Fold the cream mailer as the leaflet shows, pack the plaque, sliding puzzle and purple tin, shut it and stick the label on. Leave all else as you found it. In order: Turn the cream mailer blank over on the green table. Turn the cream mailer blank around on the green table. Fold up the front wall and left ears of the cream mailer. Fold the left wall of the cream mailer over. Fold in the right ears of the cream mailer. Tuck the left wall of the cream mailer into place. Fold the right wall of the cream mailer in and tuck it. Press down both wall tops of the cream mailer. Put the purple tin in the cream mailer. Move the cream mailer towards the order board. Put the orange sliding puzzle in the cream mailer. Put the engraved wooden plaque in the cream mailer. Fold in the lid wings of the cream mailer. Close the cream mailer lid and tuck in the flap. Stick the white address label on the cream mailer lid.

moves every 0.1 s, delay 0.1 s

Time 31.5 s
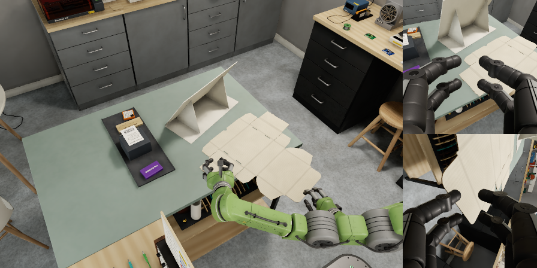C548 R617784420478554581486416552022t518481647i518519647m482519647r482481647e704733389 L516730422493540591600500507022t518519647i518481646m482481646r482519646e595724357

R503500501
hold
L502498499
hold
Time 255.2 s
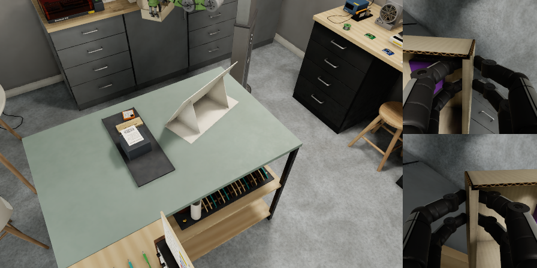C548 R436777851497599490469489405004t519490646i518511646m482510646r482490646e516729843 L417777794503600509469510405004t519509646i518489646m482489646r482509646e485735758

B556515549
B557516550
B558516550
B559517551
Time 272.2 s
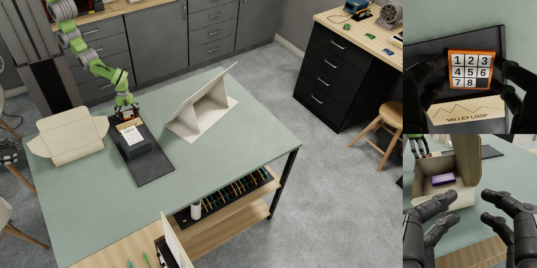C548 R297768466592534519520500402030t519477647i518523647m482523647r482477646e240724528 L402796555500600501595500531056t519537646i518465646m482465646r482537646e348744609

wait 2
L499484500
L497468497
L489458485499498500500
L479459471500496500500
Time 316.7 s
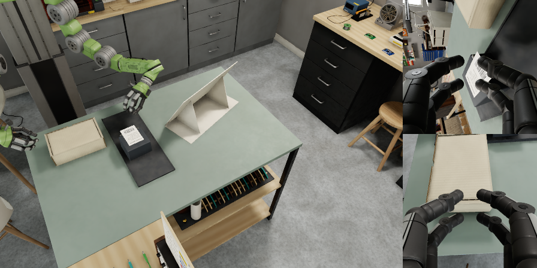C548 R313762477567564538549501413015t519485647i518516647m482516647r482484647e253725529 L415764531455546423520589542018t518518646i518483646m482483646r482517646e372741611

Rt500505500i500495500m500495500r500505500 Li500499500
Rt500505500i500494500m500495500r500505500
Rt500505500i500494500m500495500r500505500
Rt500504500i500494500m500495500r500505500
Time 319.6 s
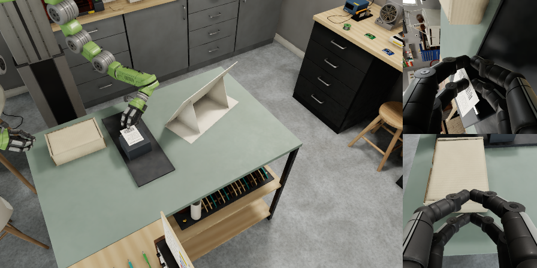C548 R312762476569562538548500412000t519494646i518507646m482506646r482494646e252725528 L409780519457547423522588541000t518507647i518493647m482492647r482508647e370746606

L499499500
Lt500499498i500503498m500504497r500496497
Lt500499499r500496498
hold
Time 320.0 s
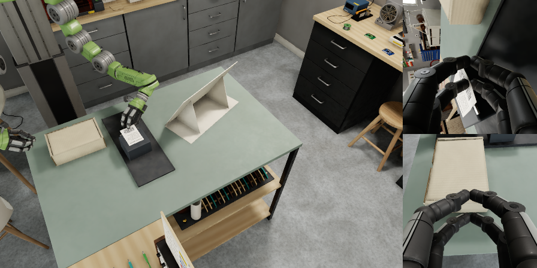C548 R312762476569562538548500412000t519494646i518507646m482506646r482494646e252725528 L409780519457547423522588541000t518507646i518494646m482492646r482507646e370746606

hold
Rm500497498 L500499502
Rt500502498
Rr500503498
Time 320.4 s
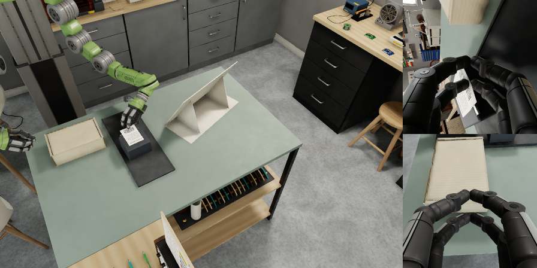C548 R312762476569562538548500412000t519494646i518507646m482507646r482494646e252725528 L409780519457547423522588541000t518507646i518494646m482492646r482507646e370746606

hold
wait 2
L500488501499500506500
L500477501498499512500
L500471500497498515500
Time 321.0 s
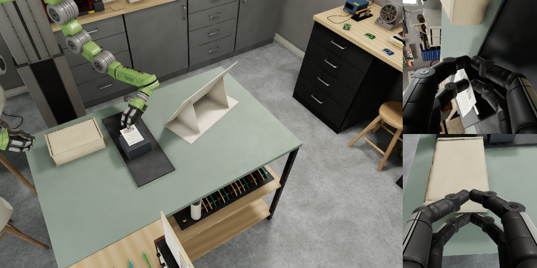C548 R312762476569562538548500412000t519493645i518506646m482507646r482494646e252725528 L409779519456545423520589541000t518507646i518494646m482492646r482507646e370745606

L499471500496498516500m500504499
L498470501494498515500r500497499
L495472502492497512500
L480479499493498508500
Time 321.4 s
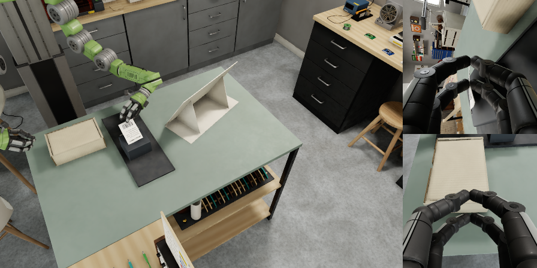C548 R312762476569562538548500413000t519493645i518506646m482507646r482494646e252725528 L409767518449531419498593537000t518507646i518494646m482494646r482507646e373742606

L463486494495500505500m500503499
L451491490497501503500
L447494490498501501500
L445496491498502500500
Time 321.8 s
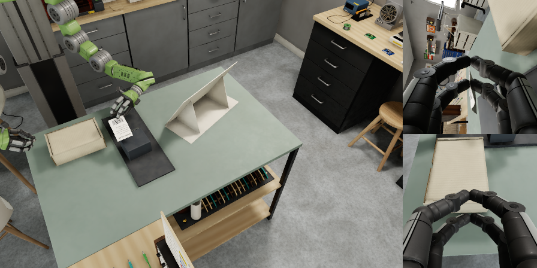C548 R312762476569562538548500413000t519493645i518506646m482507646r482494646e252725528 L397760516449521417490595530000t518507646i518494646m482494646r482507646e363747609

L446497493498502500500
L447499495498502500500
L447500497498502500500
L447501500498502500500
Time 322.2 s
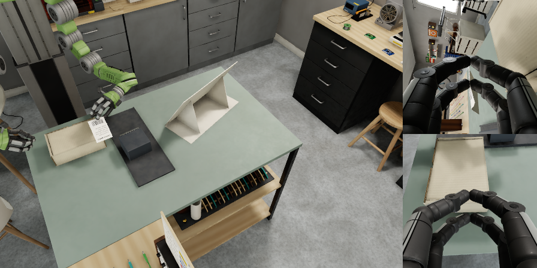C548 R312762476569562538548500413000t519493645i518506646m482507646r482494646e252725528 L374759513447519417491595528000t518507646i518494646m482494646r482507646e348753614

L446502502
L446502502498502501500
L447503502498502501500
Ri500497499 L455503503
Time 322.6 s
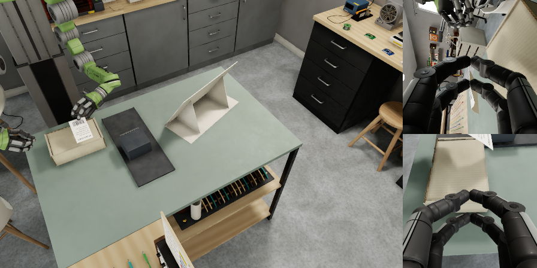C548 R312762476569562538548500413000t519493645i518506646m482507646r482494646e252725528 L351759514446518418491596527000t518507646i518494646m482494646r482507646e334757622

L466502503499501500500
L481501502
L493500501
hold
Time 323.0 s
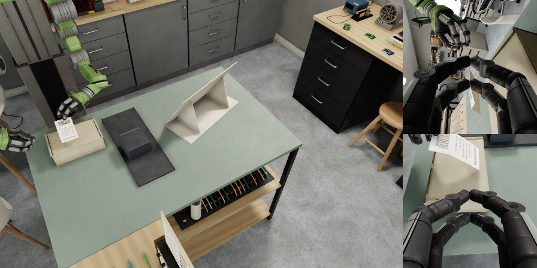C548 R312762476569561538548500413000t519493645i518506646m482507646r482494646e252725528 L337760514445517418491596526000t518507646i518494646m482494646r482507646e328758629

hold
hold
Rm500496499
R502499503r500504499 L500500502
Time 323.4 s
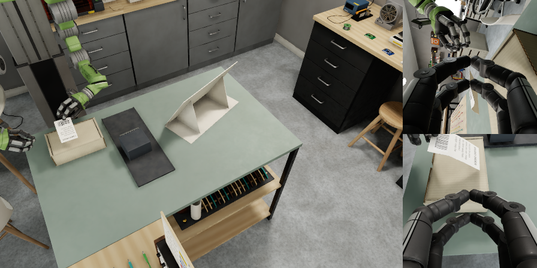C548 R312762476569562538548500412000t519493645i518506646m482507646r482494646e252725528 L336761514444517418491596526000t518507646i518494646m482494646r482507646e328758629

R511499508 L500506502
R522500513500499500500 L501514503501499501500
R527500516 L501521503502499502500
R527499516500499500500 L501523502504499502500
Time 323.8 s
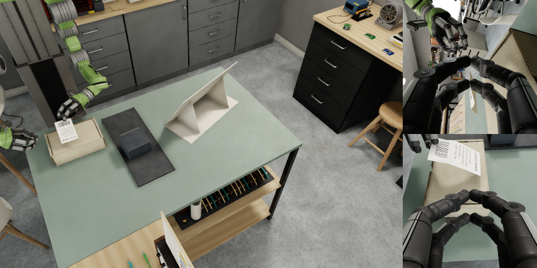C548 R317762478569562538549500413000t519493645i518506646m482506646r482494646e254726529 L336763515445517418491596526000t518507646i518494646m482494646r482507646e328758630

R517499511 L500518501507500504500
L500510501510500506500
Rt500503499 L500505501512500507500
L500503500514500508500
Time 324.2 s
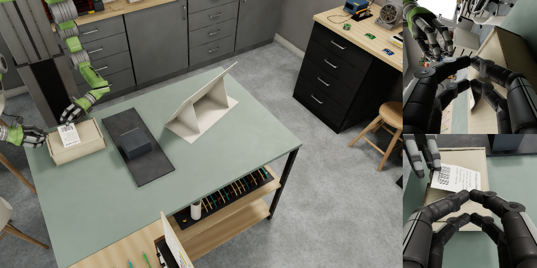C548 R324762482568562539550500413000t519493645i518506646m482506646r482494646e257727531 L337771515444521420485592535000t518507646i518494646m482494646r482507646e328759629

L500502500514500508500
L500501500514500508500
L500501501514500508500
L500500501513500507500
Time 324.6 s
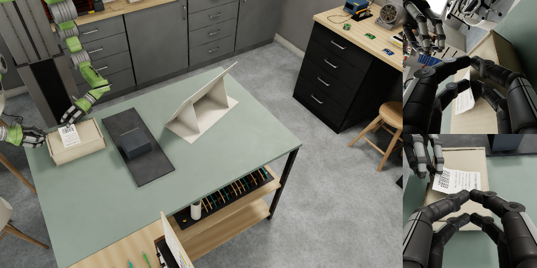C548 R324762482568562539550500413000t519494646i518507646m482506646r482494646e257727531 L337773515441530425475581553000t518507646i518494646m482494646r482507646e330757626

L500500501511500506500
L500500501509500505500
L500499501505500503500
hold
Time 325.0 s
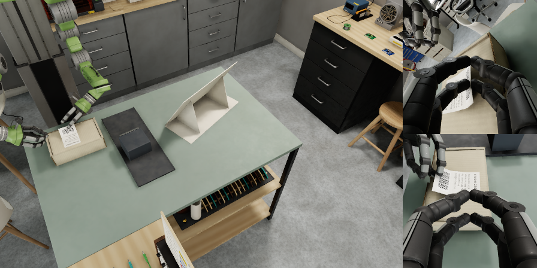C548 R324762482568562539550500413000t519494646i518507646m482506646r482494646e257727531 L337773515438537431468569565000t518507646i518494646m482494646r482507646e332755622

hold
hold
Rr500503498
R500499502
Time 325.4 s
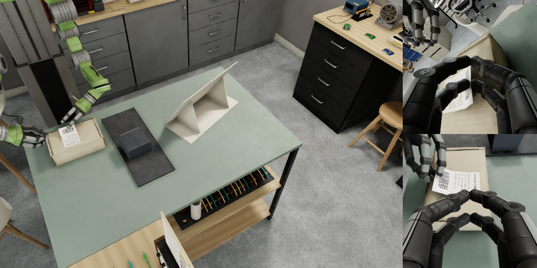C548 R324762482568562539550500413000t519494646i518507646m482506646r482494646e257727531 L337773515438538431468568566000t518507646i518494646m482494646r482507646e333755622

R500498502m500497498
hold
hold
hold
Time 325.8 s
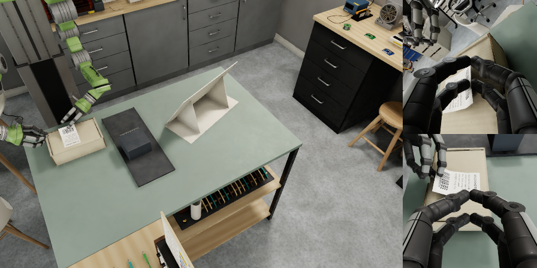C548 R324762482568562539550500413000t519494646i518507646m482506646r482493645e257727531 L337773515438538431468568566000t518507646i518494646m482494646r482507646e333755622

R517504512496500507500 L499499501500499500500
R534509522492500514500t500502499
R544511528489500517500 L500499502500498500500
R543513527489500516500
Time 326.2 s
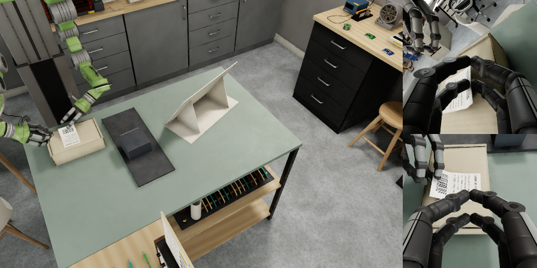C548 R331764486562570536550500413000t519494646i518507646m482507645r482493645e261728534 L337773515438538431467568566000t518507646i518494646m482494646r482507646e332755622

R534520522492500513500
R522526515494500509500
R510524508 L499500500500499500500
R502515503
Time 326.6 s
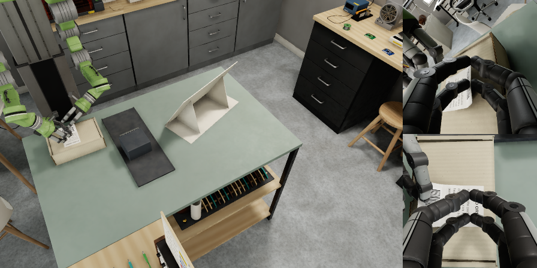C548 R345773494547584527550500413000t519493646i518506646m482507645r482493645e271730540 L337773515439538430466568566000t518507646i518494646m482494646r482507646e332755623

R499509501 L499499501
R498507501
R498506501t500503499m500497499
R499506500500500501500
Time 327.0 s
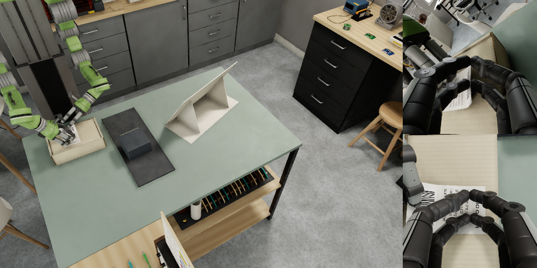C548 R346777495547585526550499413000t519493646i518506646m482506645r482493645e271732540 L337773515440538429466568565000t518507646i518494646m482494646r482507646e332755623

hold
L500500500
hold
hold
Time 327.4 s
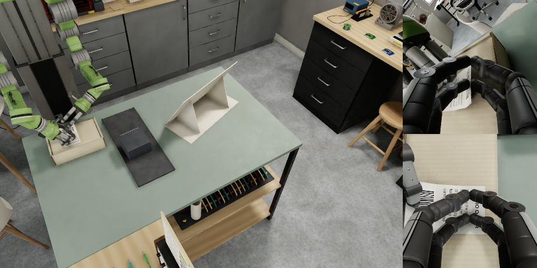C548 R346777495546585526550499413000t519494646i518507646m482506645r482493645e272732540 L337773515440538429466568565000t518507646i518494646m482494646r482507646e332755623

hold
L499500499
hold
hold
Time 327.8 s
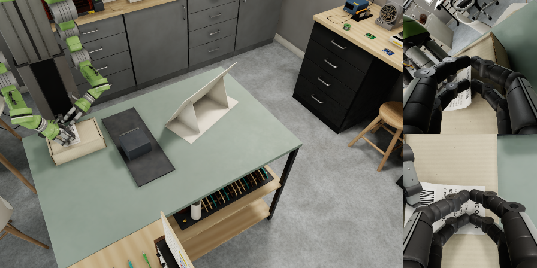C548 R346777495546585526550499413000t519494646i518507646m482506645r482493645e272732540 L337773515440538429466568565000t518507646i518494646m482494646r482507646e332755623

hold
Lt500499499i500502499m500502499r500498499
Lt500503500i500497500m500498500r500502500
Lt500507501i500493501m500493501r500507501
Lt500508501i500491501m500491501r500508501
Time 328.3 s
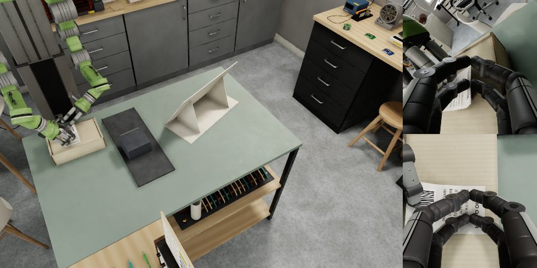C548 R346777495546585526550499413000t519494646i518507646m482506645r482493645e272732540 L337773515440538429466568565000t518508646i518493645m482493646r482507646e332755623

Lr500509501
Lr500507501
Lr500506501
Lr500505501
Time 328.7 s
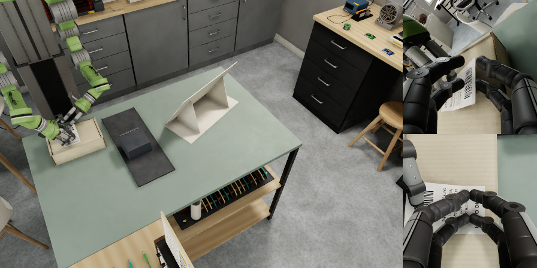C548 R346777495546585526550499413000t519494646i518507646m482506645r482493645e272732540 L337773515440538429466568565015t518515647i518485646m482485647r482514646e332755623

Rt500502499 L499500501t500501500i500499500m500499500r500506501
L498500502
L497500503
L497500504
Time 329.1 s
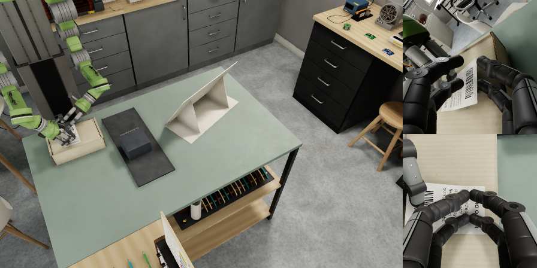C548 R346777495546585526550499413000t519493646i518507646m482505645r482492645e272732540 L337773515440538429466568565016t518516647i518484647m482484647r482517647e332755623

L497500505
L498500505
L498500505
L498500506r500502500
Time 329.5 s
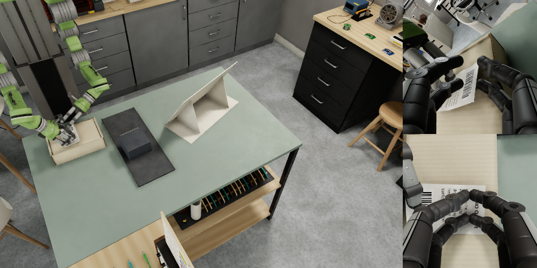C548 R346777495546585526550500413000t519493646i518507646m482505645r482492645e272732540 L336774516440537429466568565017t518516647i518484647m482484647r482517647e331755624

R498504501 L498501504r500499500
L498500502
L498500501r500498500
Rm500498500 L498500502r500498500
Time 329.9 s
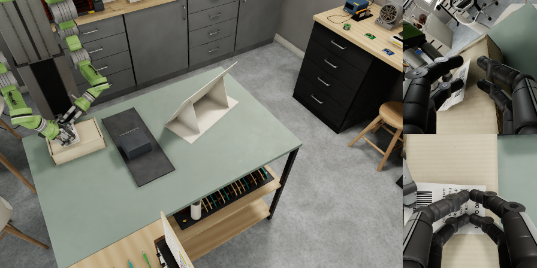C548 R346777495546585526550499413000t519493646i518507646m482506645r482493645e272732540 L336774518440538429465568565017t518516647i518484647m482484647r482519647e330755626

L498500502
Rt500503499 L498499502
Rr500503499 L498500502
L498500503
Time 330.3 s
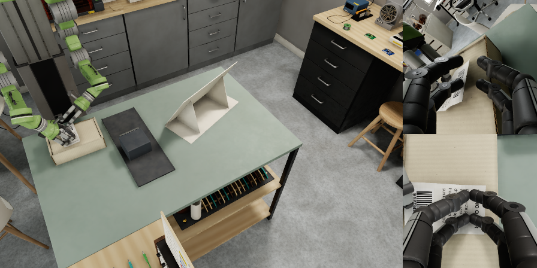C548 R346777495546585526550499413000t519493646i518507646m482505645r482493645e272732540 L335774518440538429465568565017t518516647i518484647m482484647r482517647e330755626

Rm500499499 L498500503
L498499503
L497499504
Rm500499500 L496500506
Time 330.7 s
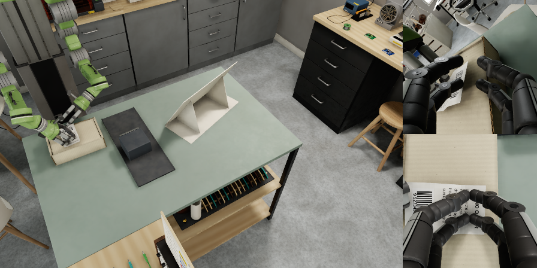C548 R346777495546585526550499413000t519494646i518507646m482506645r482493645e272732540 L334774519440538429465567565017t518516647i518484647m482484647r482517647e329755627

L495500508
L494499510
L490494515
R498504501 L485486523
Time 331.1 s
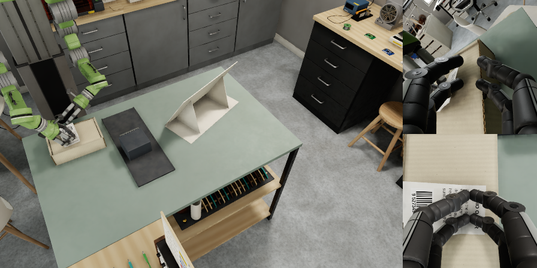C548 R346777495546585526550499413000t519494646i518507646m482506645r482493645e272732540 L333774523440538429465568565017t518516647i518484647m482484647r482517647e327755630

Rt500502499 L482479529
L481476531
Ri500497498 L485481524
Rr500502500 L492491512
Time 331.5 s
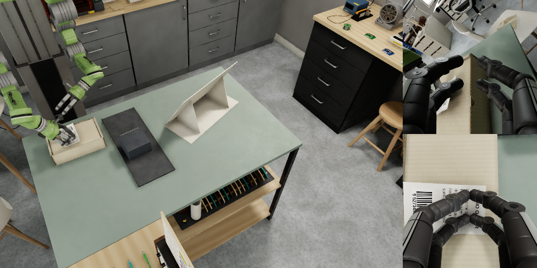C548 R346777495546585526550499413000t519494646i518507646m482506645r482493645e272732540 L326766534440538429465568565017t518516647i518484647m482484647r482517647e320752641

hold
hold
hold
hold
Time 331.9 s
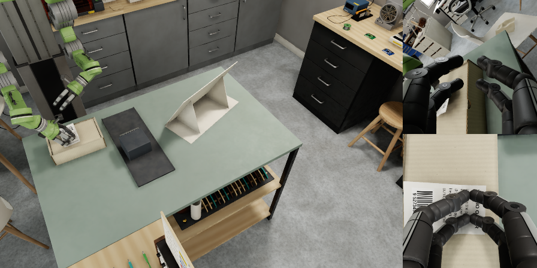C548 R346777495546585526550499413000t519494646i518507646m482506645r482493645e272732540 L325764537440538429465567565017t518516647i518484647m482484647r482517647e318751643

L499499501
hold
R498503501499501502500
R497497502495502509500e507499504 Le500499500
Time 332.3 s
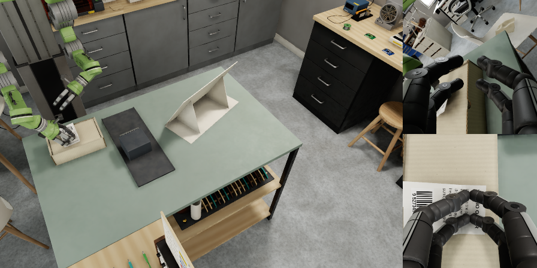C548 R346777495546585526550499413000t519494646i518507646m482506645r482493645e272732540 L325764537440538429465567565017t518516647i518484647m482484647r482517647e318751643

R496493504491502517500
R498491508487501523500
R498493513485501525500i500496499
R494497522486500524500
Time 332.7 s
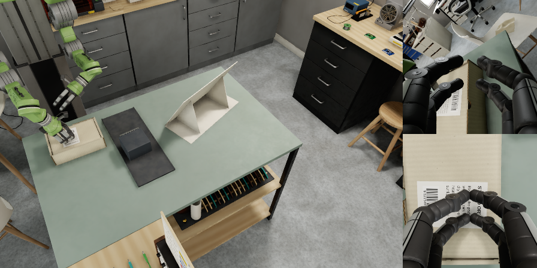C548 R345776496527595515548500412000t519494646i518507646m482507645r482493645e276729543 L324764536440538429466567565017t518516647i518484647m482484647r482517647e318751643

R490502525489500519500
R492508518494500511500r500503499
R495512508
R497513502m500497499 L499500499
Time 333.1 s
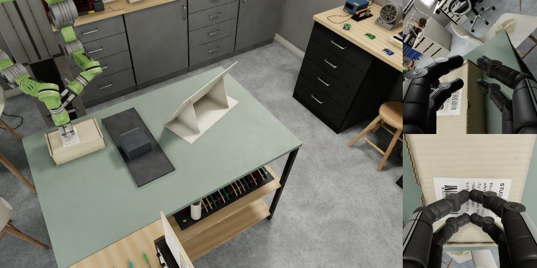C548 R342777504501600500547499412000t519494646i518507646m482507645r482493645e281727551 L325764537440537429465568565017t518516647i518484647m482484647r482517647e318751643

R498510500
R499505500
R498501502t500510495i500488494m500488494r500512494
R497492504t500520490i500474485m500474485r500526485
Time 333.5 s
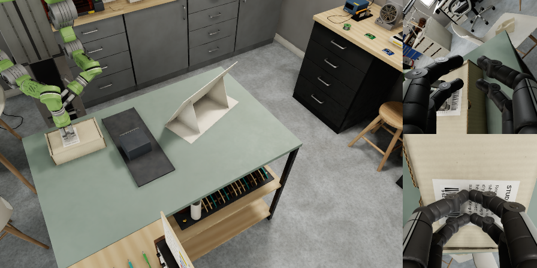C548 R341780504500600500548500412000t519493646i518506646m482507645r482493645e281729551 L325764537440538429466567565017t518516647i518484647m482484647r482517647e318751643

R495485508t500527483i500464474m500465475r500535475
R490487517t500526484m500465476r500535476e491501511 Le500499500
R487497522
R490506517t500525484i500464474
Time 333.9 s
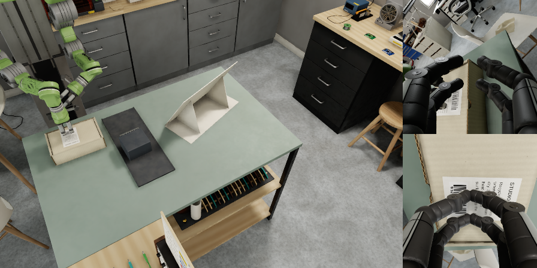C548 R339776507500600500548500412000t519496645i518505645m482505644r482495644e279728553 L325764536440538429465567565017t518516647i518484647m482484647r482517647e318751643

R495511509
R498513503t500526484i500463474r500535476
R499510500t500522487i500468479m500470480r500530480
R500505500t500515492i500477487m500479488r500521488
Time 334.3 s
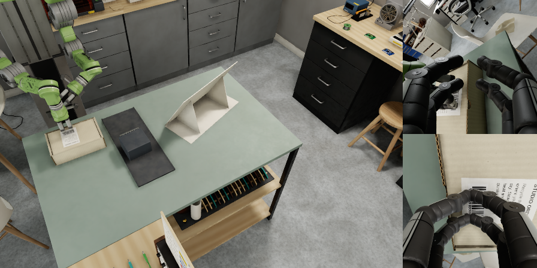C548 R337780512500600500548500412000t519496645i518506645m482505645r482495645e275732557 L325764537440538429466568565017t518516647i518484647m482484647r482517647e318751643

R499501501t500519489i500473483m500474484r500526484
R499492501t500525484i500464475m500466476r500534476
R498479499500500499500t500524485i500465476m500467477r500533477
R496463496502500496500t500511492i500480487m500481488r500519488
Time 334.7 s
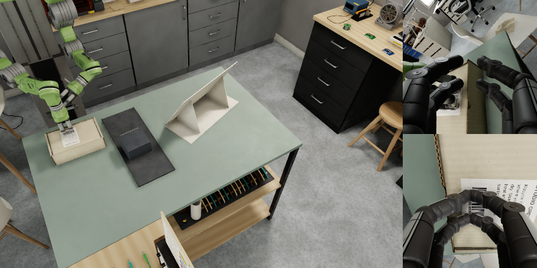C548 R337780512500600500548500412000t519496645i518505645m482505645r482495645e276731557 L325764537440538429465567565017t518516647i518484647m482484647r482517647e318751643

R491457491506500491500t500491499i500505498m500506499r500494499
R485463483511500482500t500480501i500520501m500520502r500480502
R480473475514500475500t500481502m500520502r500480502
R477477471516500472500
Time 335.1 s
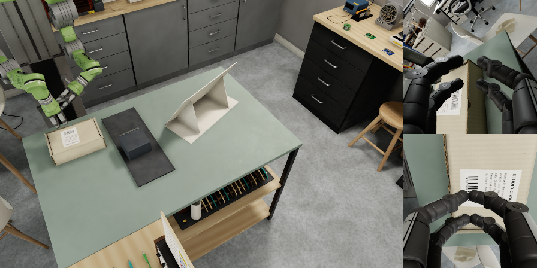C548 R334764508514599508548500412006t519488645i518510644m482510644r482490644e271724554 L325764537440537429465567565017t518516647i518484647m482484647r482517647e318751643

R478478471517500472500
R479479472517500472500
R482482476514500475500
R489489487508500485500
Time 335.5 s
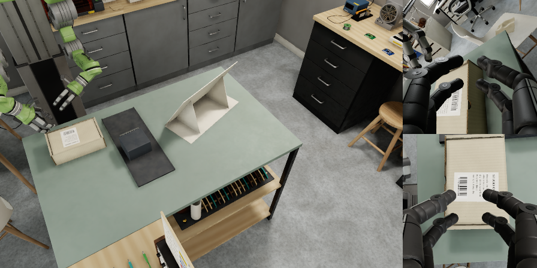C548 R326755497552581528548501412034t519475646i518525646m482525646r482475646e259723546 L324764536440538429466567565017t518516647i518484647m482484647r482517647e318751643

R496495497
R500499502500500499500
hold
hold
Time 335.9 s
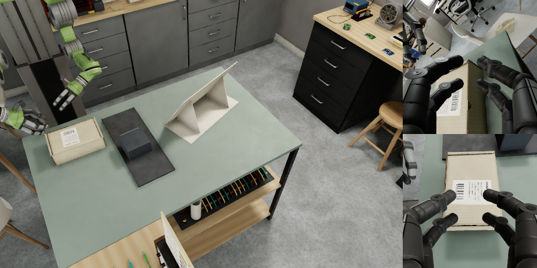C548 R323752493562571534548500412035t519475646i518525646m482526646r482474646e256723543 L324764536440538429466567565017t518516647i518484647m482484647r482517647e318751643

hold
hold
hold
R500500501
